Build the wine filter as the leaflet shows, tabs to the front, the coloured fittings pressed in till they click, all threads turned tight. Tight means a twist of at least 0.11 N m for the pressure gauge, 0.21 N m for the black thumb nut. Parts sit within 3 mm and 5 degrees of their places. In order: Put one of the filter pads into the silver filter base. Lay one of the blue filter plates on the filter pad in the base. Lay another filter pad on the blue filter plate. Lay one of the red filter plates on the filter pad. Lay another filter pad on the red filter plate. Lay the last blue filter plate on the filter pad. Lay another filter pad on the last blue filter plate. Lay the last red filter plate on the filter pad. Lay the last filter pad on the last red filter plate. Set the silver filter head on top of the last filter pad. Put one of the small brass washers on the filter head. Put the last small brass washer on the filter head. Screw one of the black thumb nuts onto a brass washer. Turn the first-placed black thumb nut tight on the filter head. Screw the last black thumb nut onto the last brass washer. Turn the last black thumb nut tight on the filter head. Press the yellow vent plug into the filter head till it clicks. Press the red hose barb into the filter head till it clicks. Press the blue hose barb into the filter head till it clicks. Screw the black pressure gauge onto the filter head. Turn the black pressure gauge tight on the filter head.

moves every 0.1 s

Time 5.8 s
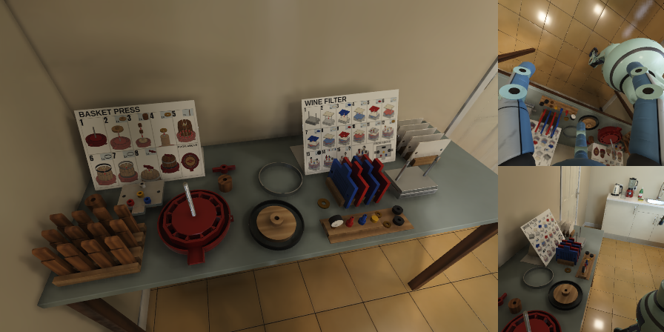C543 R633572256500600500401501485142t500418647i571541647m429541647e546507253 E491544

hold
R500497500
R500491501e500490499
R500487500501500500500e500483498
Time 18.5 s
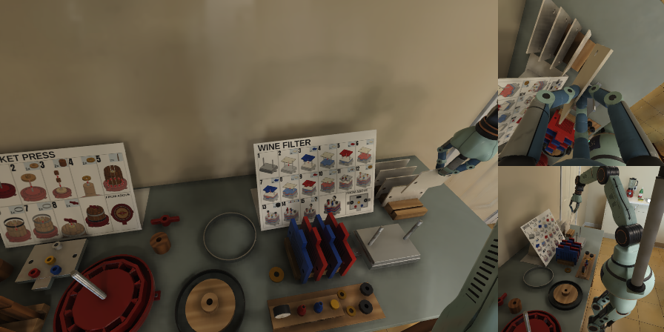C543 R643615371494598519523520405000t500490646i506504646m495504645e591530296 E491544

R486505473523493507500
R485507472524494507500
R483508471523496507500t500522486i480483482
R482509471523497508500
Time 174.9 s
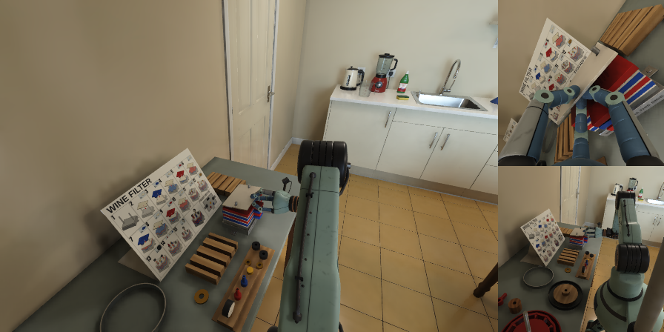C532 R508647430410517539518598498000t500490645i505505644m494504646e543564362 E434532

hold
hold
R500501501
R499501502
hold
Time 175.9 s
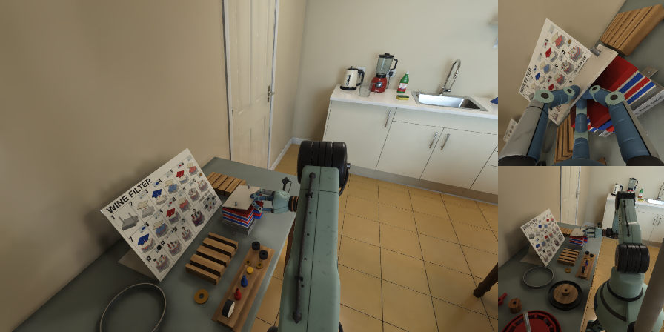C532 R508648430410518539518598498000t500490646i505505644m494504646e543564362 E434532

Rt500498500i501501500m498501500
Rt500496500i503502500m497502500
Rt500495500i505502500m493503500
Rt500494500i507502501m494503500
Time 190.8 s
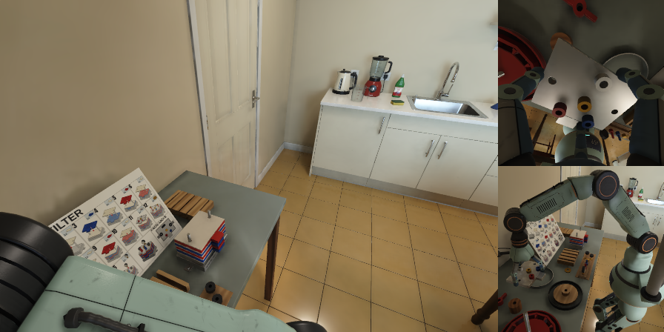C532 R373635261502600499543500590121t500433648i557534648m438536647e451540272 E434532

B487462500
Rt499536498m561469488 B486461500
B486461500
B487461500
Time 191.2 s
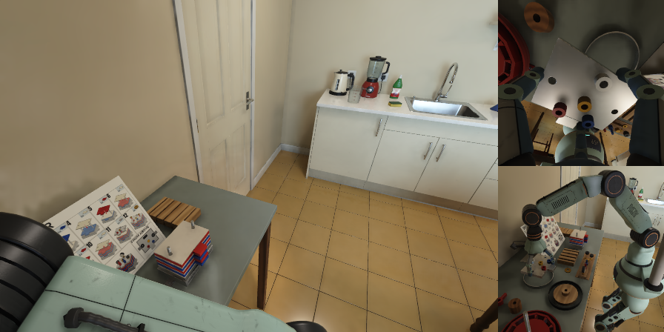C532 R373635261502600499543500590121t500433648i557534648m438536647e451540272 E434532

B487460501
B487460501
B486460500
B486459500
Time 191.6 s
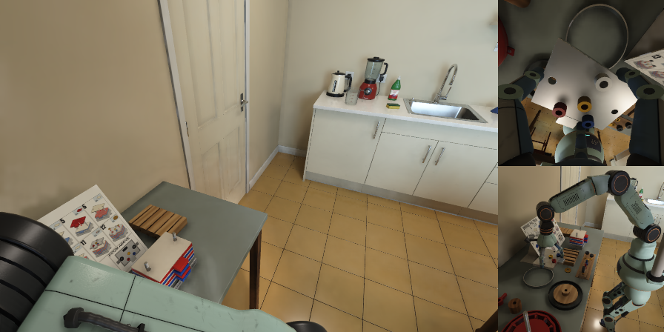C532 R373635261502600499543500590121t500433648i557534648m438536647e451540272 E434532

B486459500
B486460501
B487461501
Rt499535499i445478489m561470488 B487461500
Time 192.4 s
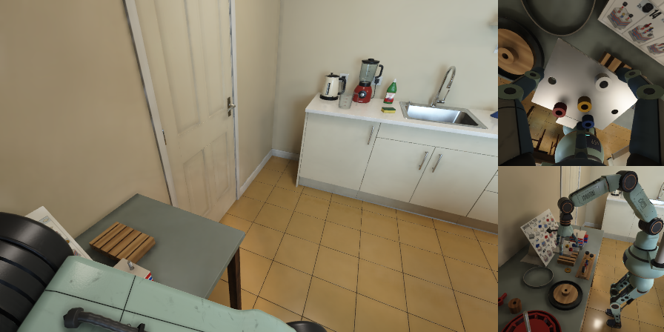C532 R373635261502600499543500590121t500433648i557534648m438536647e451540272 E434532

B488464501
B489466501
B489467500
Rt499534499i445479489m562470488 B489468500
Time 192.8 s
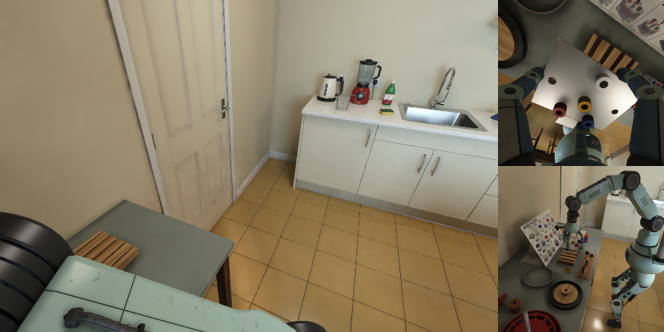C532 R373635261502600499543500590121t500433648i557534648m438536647e451540272 E434532

B489469500
B490471500
B491472500
B492474500
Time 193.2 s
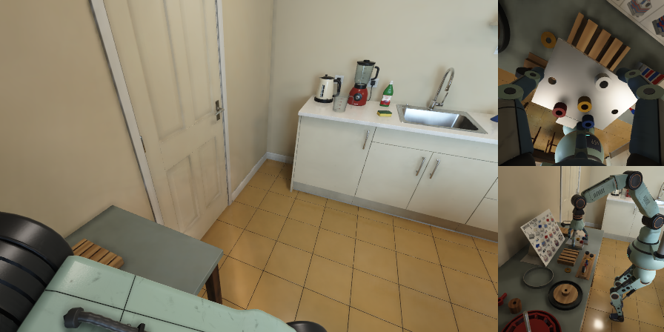C532 R373635261502600499543500590121t500433648i557534648m438536647e452540273 E434532

B492476500
B492478500
Rt499534499 B492479501
Rt499534499i445480489 B493480501
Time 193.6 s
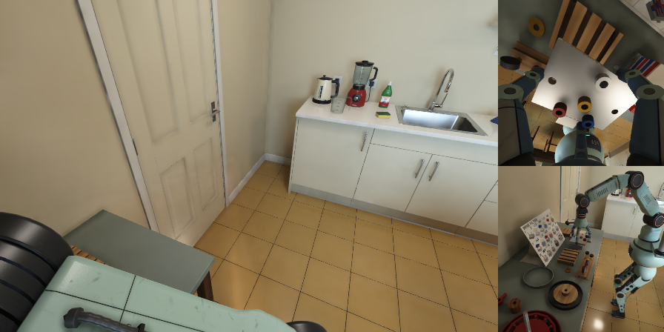C532 R373635261502600499543500590121t500433648i557534648m438536647e452540273 E434532

Rt499533499 B494482500
Rt499533499m563470488 B495485500
Rt499533499 B496487500
Rt499533499 B497489500
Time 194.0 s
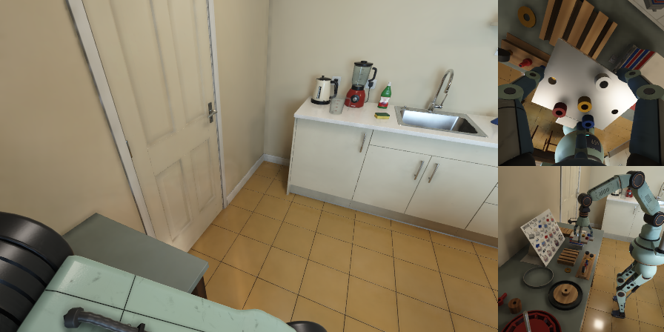C532 R373635261501600499543500590121t500433648i557534648m438536647e452540273 E434532

Rt499533499 B497491500
Rt499533499 B497493500
Rt499533499 B498495500
Rt499533499
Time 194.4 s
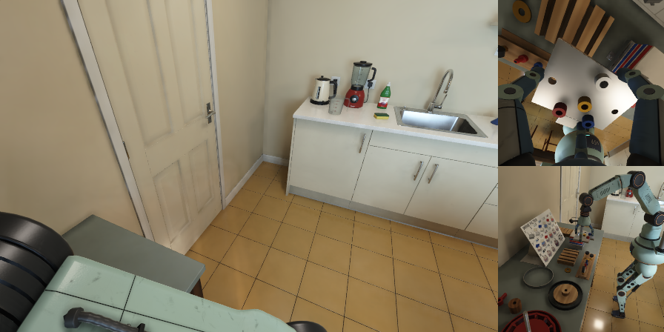C532 R373635261501600499543500590121t500433648i557534648m438536647e452540274 E434532

Rt499533499
Rt499532499
Rt499532499
Rt498532499i445481489
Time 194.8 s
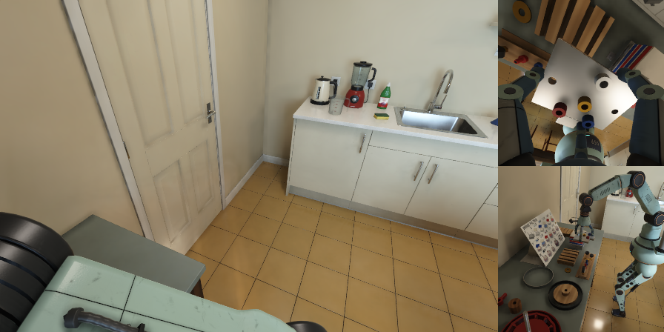C532 R373635261502600499543500590121t500433648i557534648m438536647e453540274 E434532

Rt498532499
Rt498532499
Rt498532499
Rt498532499m564471487
Rt498532499
Rt498532499
Rt498531499 E504501
Rt498531499 E522503
Rt498531499 E551506
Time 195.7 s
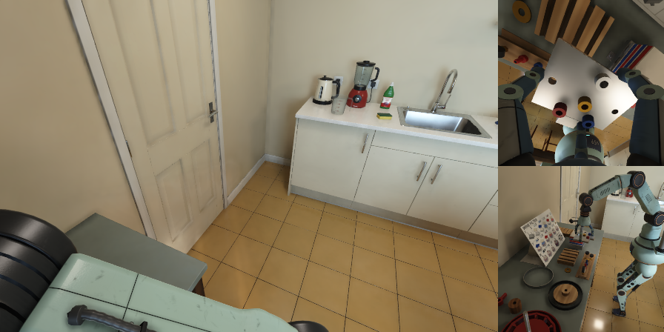C532 R374635265502600499545500589121t500433648i557534648m438537647e454540275 E436532

Rt498531499 E585509
Rt498531499i445482489 E615512
Rt498531499 E635515
Rt498531499 E646516
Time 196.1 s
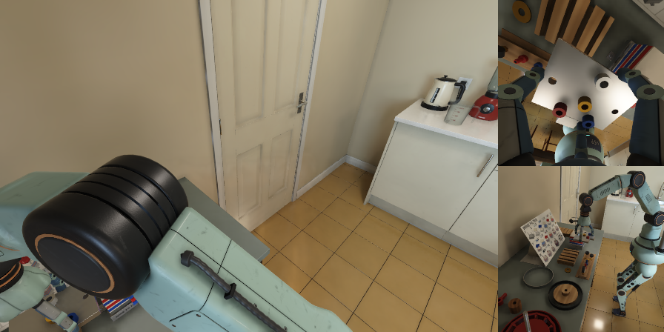C535 R401634316501600499578500562121t500433648i557534648m438537647e477539292 E461535

Rt498531499 E644516
Rt498531499 E630514
Rt498531499 E605511
Rt498530499 E571508
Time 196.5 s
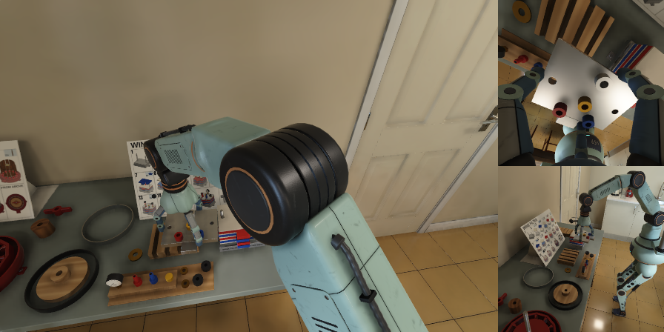C538 R464633359500600498600500509121t500433648i557534648m438537647e515538297 E494539

Rt498530499
Rt498530499
Rt498530499
Rt498530499
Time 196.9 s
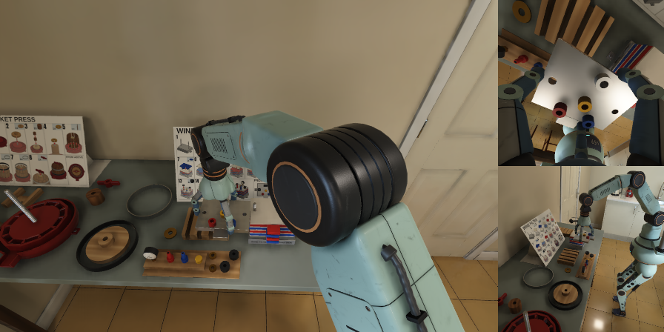C539 R482633363500600498600500496121t500433648i557534648m438537647e524537295 E501540

Rt498530499
Rt498530500
Rt498530500m564471487
R502496500t498530500
R507493500501500499500t498530500
R516490501501501499500t498530500
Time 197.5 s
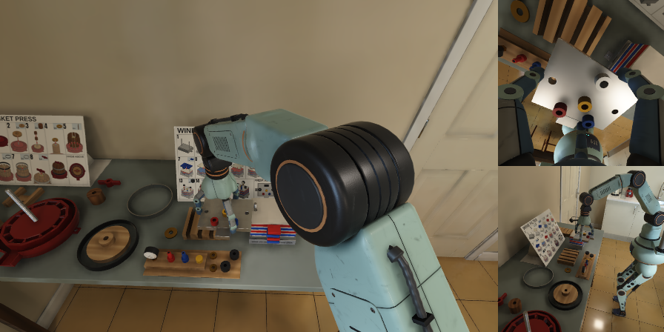C539 R484631363501600499600499495121t500433648i557534648m438536647e525536294 E501540

R527487503501501500500t498530500
R540488506t498530500m565471487
R551491508500501500500t498530500i445482490
R558495510t498530500
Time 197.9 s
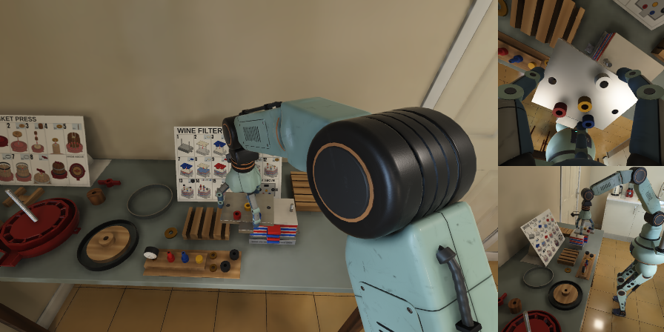C539 R503628366500600500600500494121t500433648i557534648m438537647e533531293 E501540

R562498511t498530500
R558502510t498530500
R552506509500499500500t498530500
R540508507500498500500t498530500
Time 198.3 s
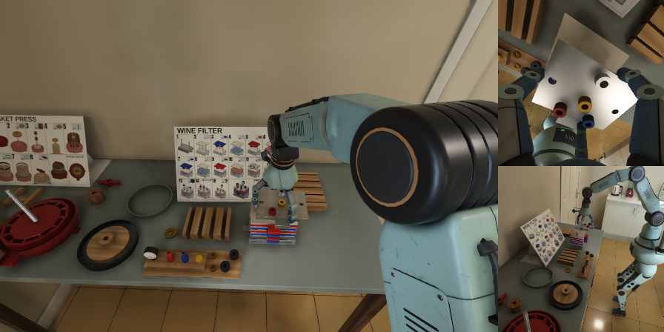C539 R526630371499600500600501495121t500433648i557534648m438537647e543530294 E501540

R528510504500498499500t498530500
R516509502t498530500
R506504500t498530500
Rt498530500
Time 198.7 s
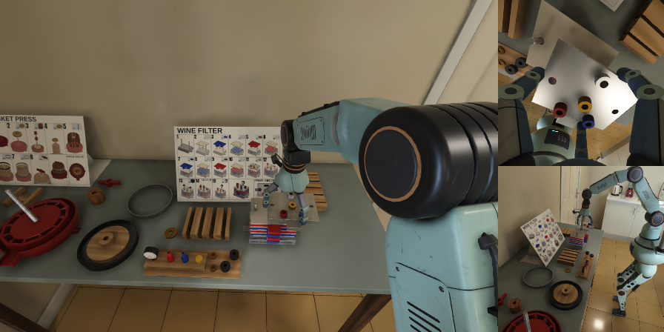C539 R533634372500600500600500496121t500433648i557534648m438537647e547531295 E501540

Rt498529500
R500498500t498529500
Rt498529500
Rt498529500
Rt498529500
Rt498529500
Rt498529500
Rt498529499
Rt498529499
Rt498529499
R499498500500499500500t498529499
R496498502t498529499m566471486
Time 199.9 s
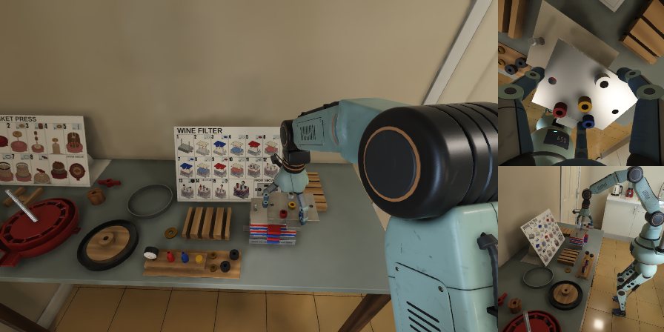C539 R532634372500600500600500497121t500433648i557534648m438537647e546531295 E501540

R492498504t498529499
R487499507t498529499
R482500510500499500500t498529499i445482490
R479500512t498529499
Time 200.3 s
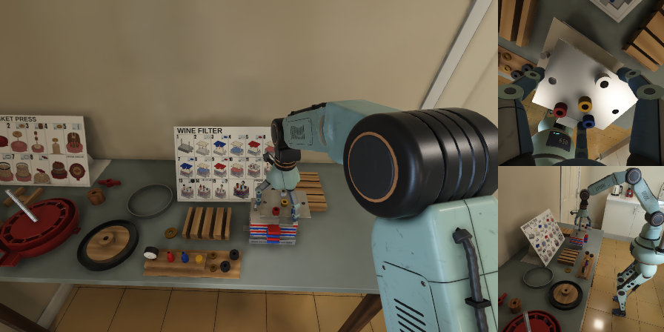C539 R526634376499600500600501498121t500433648i558534648m439537647e544533298 E501540

R481500511500499500500t498529499
R485500508t498529499
R490499506t498529499
R495498503t498529499
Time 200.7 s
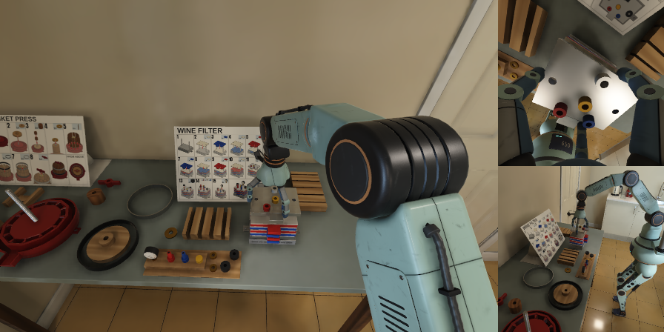C539 R520635379499600500600501499121t500433648i558534648m439537647e541537301 E501540

R498497501501499500500t497529499
Rt497528499
Rt497528499
Rt497528499
Rt497528499
R500499500t497528499
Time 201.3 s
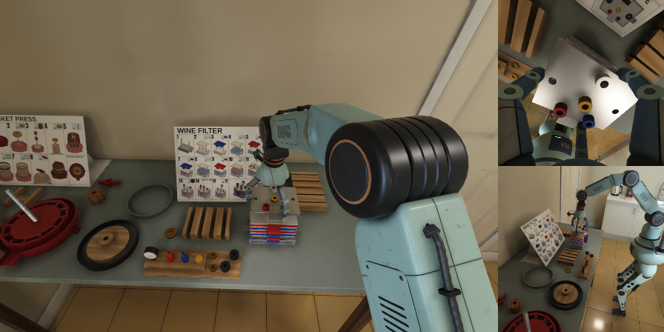C539 R520635379499600501600501499121t500433648i558534648m439537647e541537301 E501540

R500500499499501499500t497528499
R500501499t497528500
R500501500t497528500
R500502500500501499500t497528499
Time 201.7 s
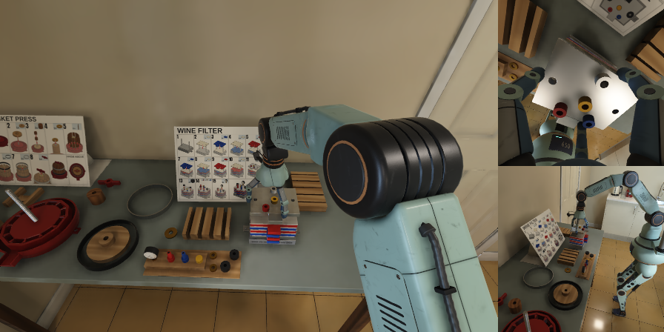C539 R520636379500600500600500498121t500433648i558534648m439537647e540538302 E501540

R501503500t497528499
R500504499t497528499i446482490
R500503499t497528500
R500503499t497528500
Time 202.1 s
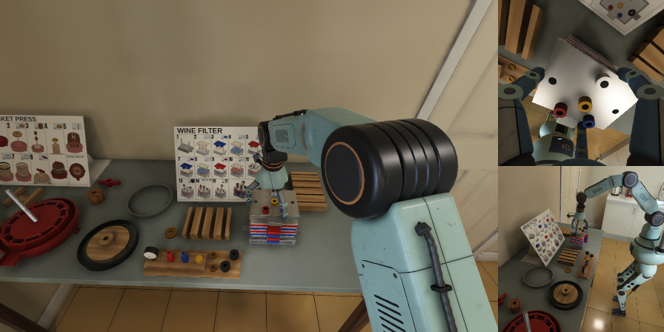C539 R520639379500600500600500498121t500433648i558534648m439537647e540539302 E501540

R500503500t497528499
R500504500t497528499
R500503500t497528499
R500503499t497528500
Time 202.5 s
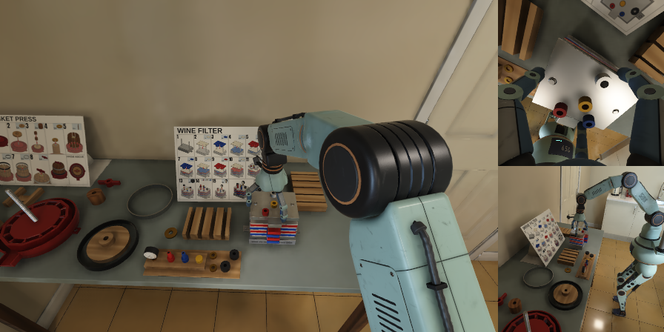C539 R520641379501600500600499498121t500433648i558534648m439537647e540540303 E501540

R500503500t497528500
R500504500t497528500
R501504500t497528500
R501504499t497528500m566470486
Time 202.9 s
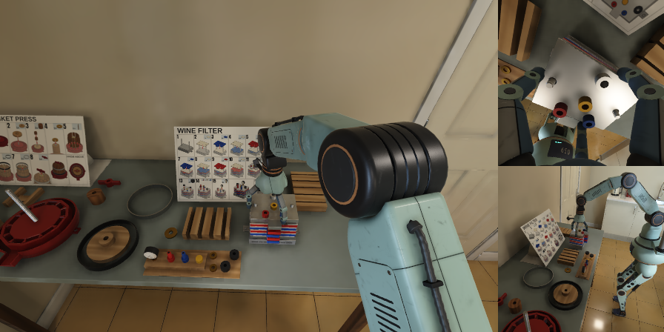C539 R520644379500600500600500498121t500433648i558534648m439537647e540541304 E501540

R500503499t497528500
R500503500t497528500
R500502500t497528500
R500501500t497528500
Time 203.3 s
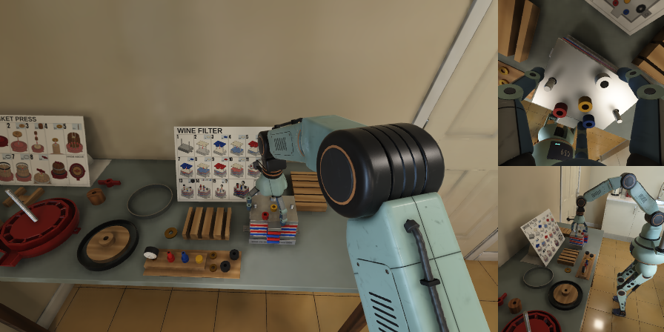C539 R520646379500600500600500498121t500433648i558534648m439537647e539542305 E501540

Rt497528500
Rt497528500
Rt497528500
Rt497528500
R500502500499500500500t498520500i456486496m559470491
Rt498512502i468490501m541480501
Rt498500503i488497504m516493505
